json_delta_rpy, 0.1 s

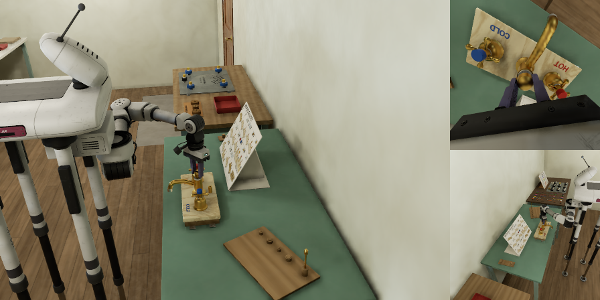R 534 144 149, 0 -1 -100, -64 77 0, 30. Base. Camera 465 -1314 1027, 11 88 -47, 99 -14 -3

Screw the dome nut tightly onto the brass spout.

{"arm": {"position": {"x": 0.0, "y": -0.3, "z": -0.4}, "grip": 0.18}}
